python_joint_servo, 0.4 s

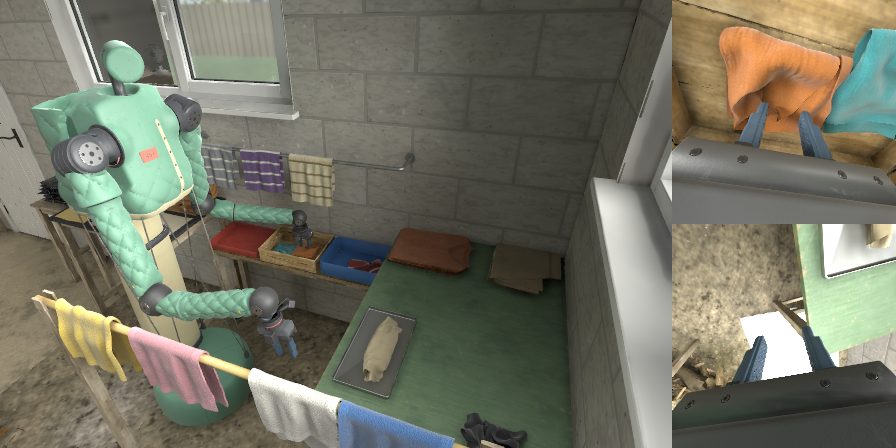R joints 18 7 0 93 7 -97 -90, 808 -311 937, 24 0 -97, 97 0 24, 47. L joints -17 10 26 90 7 -74 -114, 376 615 640, 0 17 -98, -100 0 0, 40. Torso joints 945. Base. Camera 1359 -1054 1974, -36 77 -53, 92 39 -6
right.servo_j([0.317, 0.121, 0.007, 1.625, 0.126, -1.690, -1.574])
right.gripper.move(0.047)
left.servo_j([-0.301, 0.176, 0.460, 1.569, 0.128, -1.299, -1.990])
left.gripper.move(0.040)
torso.move(0.945)
base.move(0.000, 0.000, 0.000)

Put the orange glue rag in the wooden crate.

left.servo_j([-0.295, 0.178, 0.454, 1.540, 0.126, -1.275, -1.987])
